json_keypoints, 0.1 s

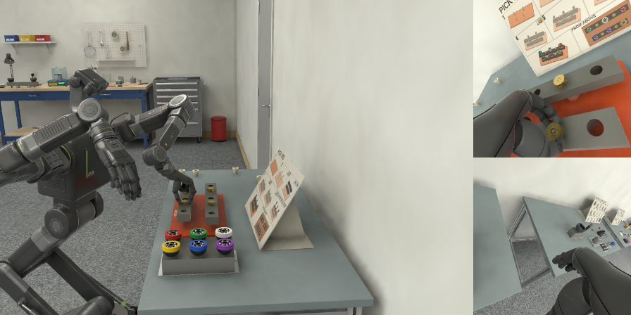R 473 -432 321, 0 1 -100, 88 -47 0, 96, tips 15 -12 123, 21 106 124, 4 106 125, -13 107 122, -28 104 102. L 421 83 92, 0 0 -100, -75 -66 0, 20, tips 17 -29 124, 25 -63 125, 6 -65 126, -10 -40 63, -21 -40 57. Base. Camera 1073 -1406 706, -27 93 -26, 96 28 -1
{"right": {"points": [473.7, -432.5, 441.0, 422.3, -404.5, 321.2, 524.6, -459.2, 320.7], "thumb": [15.0, -12.0, 123.1], "index": [21.1, 105.6, 124.2], "middle": [4.0, 106.3, 125.3], "ring": [-12.5, 106.7, 121.6], "little": [-28.1, 104.4, 102.2]}, "left": {"points": [420.8, 82.5, 211.6, 406.0, 69.2, 91.5, 436.3, 96.0, 91.6], "thumb": [16.9, -28.8, 124.2], "index": [24.6, -63.3, 125.2], "middle": [5.5, -65.2, 125.6], "ring": [-9.7, -40.3, 62.9], "little": [-21.2, -39.6, 56.6]}, "base": [0.0, 0.0, 0.000]}

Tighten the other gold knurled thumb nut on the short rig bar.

{"right": {"points": [474.0, -432.3, 440.7, 422.5, -404.5, 320.9, 524.8, -459.2, 320.4]}, "left": {"points": [421.2, 82.9, 212.6, 408.9, 80.3, 92.6, 433.8, 85.8, 92.6], "thumb": [17.8, -60.3, 111.2], "index": [21.4, -47.9, 120.3], "middle": [5.4, -49.2, 118.7], "ring": [-9.7, -40.4, 60.6], "little": [-20.2, -40.6, 54.6]}, "base": [-0.1, 0.0, 0.000]}
